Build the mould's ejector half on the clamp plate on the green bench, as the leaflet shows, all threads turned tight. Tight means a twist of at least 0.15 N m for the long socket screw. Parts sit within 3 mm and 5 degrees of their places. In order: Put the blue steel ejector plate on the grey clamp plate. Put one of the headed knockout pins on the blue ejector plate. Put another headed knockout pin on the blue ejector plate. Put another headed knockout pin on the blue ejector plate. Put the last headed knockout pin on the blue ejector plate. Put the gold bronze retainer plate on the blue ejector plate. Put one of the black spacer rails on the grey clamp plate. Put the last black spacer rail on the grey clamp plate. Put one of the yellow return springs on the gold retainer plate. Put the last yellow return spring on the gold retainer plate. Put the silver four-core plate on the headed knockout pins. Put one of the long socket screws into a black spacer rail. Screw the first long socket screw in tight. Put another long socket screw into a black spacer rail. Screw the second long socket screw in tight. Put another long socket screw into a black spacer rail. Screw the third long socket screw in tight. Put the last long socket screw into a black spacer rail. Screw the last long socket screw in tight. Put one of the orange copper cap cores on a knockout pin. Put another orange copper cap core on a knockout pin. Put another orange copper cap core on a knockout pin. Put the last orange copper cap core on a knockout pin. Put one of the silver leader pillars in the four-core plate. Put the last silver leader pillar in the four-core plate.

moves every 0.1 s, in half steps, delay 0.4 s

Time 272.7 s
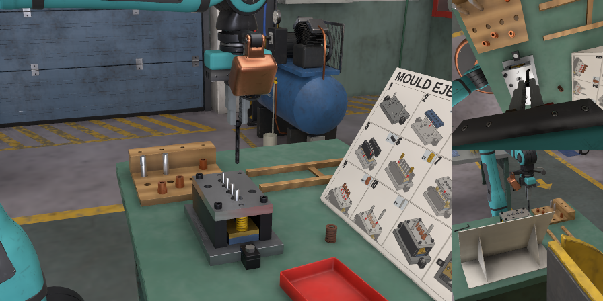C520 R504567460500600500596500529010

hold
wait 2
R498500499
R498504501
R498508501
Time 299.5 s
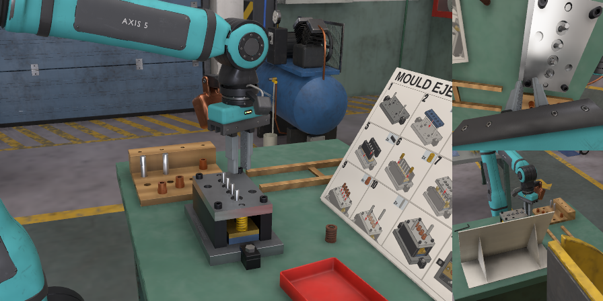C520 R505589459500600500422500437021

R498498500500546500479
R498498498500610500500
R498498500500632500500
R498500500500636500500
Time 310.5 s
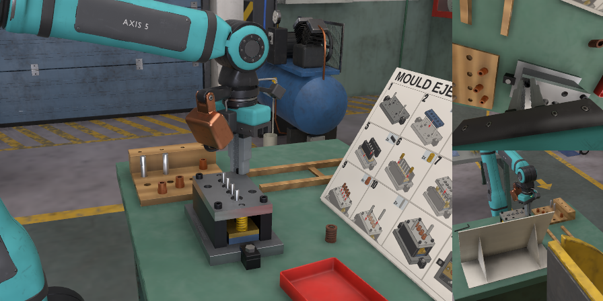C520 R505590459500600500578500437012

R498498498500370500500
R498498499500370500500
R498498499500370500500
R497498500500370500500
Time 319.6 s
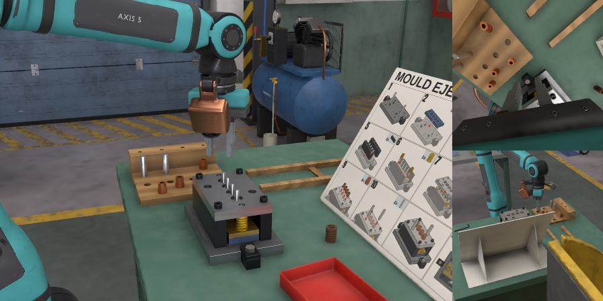C520 R496587475501600500598499480029

R483526528500466500500
R486526520502476500500
R491524512502486500500
hold
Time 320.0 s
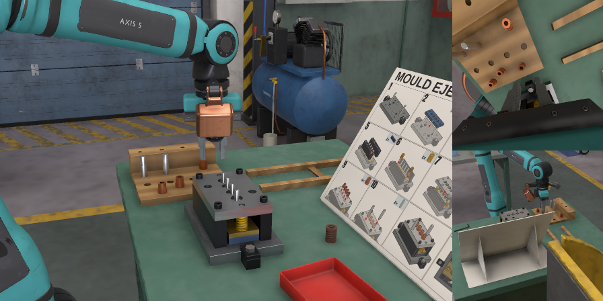C520 R491591481500600500599500512029

hold
hold
R498498499
hold
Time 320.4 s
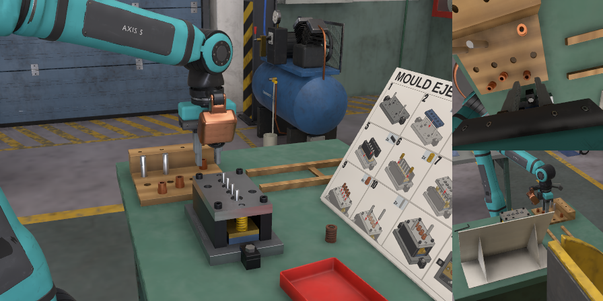C520 R489596485500600500596500528029

R498500499
R498508499
R496518499
R496530499
R497538497
R499534498
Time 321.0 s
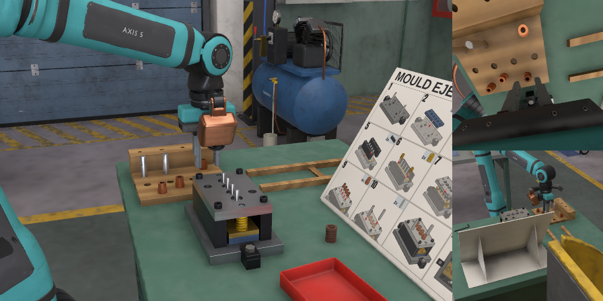C520 R489597485500600500596500529029

R500522500
R498510499
hold
R498500499
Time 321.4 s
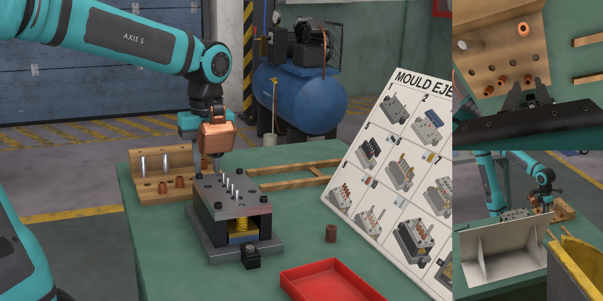C520 R488601485500600500596500529029

R498498499501500498471
hold
hold
hold
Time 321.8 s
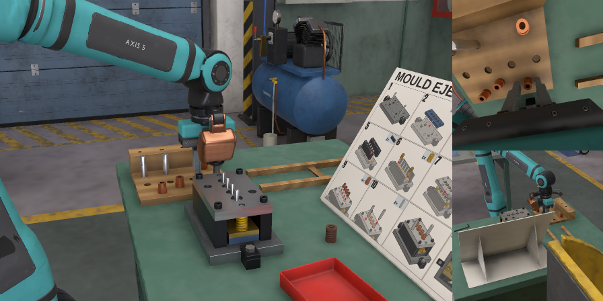C520 R489605485500600500596500529029

hold
hold
R500486500
R501470498
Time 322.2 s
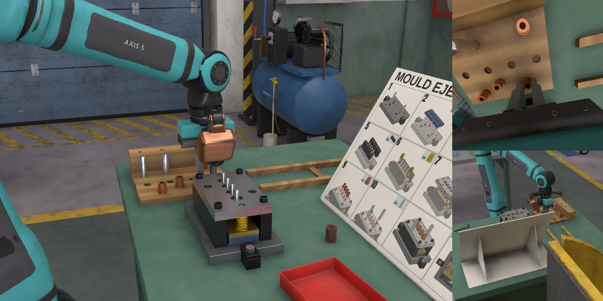C520 R488605485500600500596500529016

R500444492
R503424478
R510414453
R518418428
R524430407
R528440395
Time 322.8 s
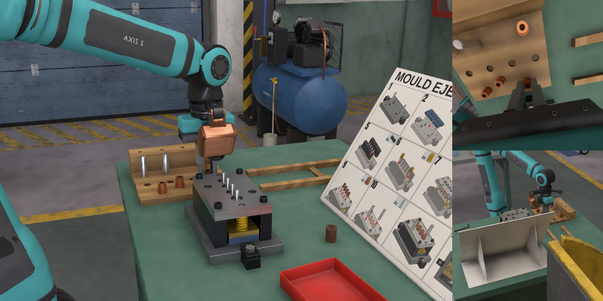C520 R489602485500600500596499529016

R529450390
R529456385
R528460385
R529464383
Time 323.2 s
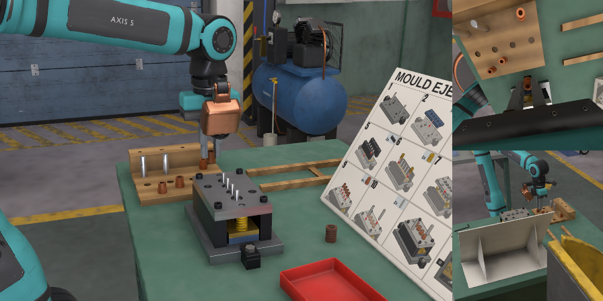C520 R491587474500600501596499529016

R530472386
R529486392
R523508411
R515526436
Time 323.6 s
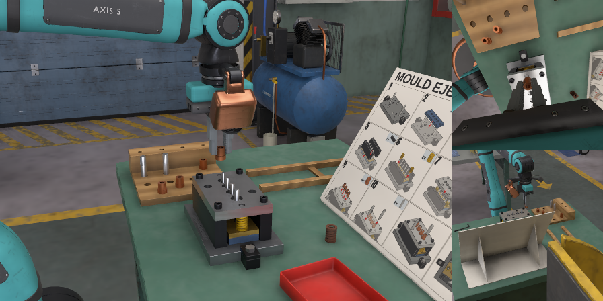C520 R497579455500600502596499529016

R509534463
R503528482
R500516494
hold
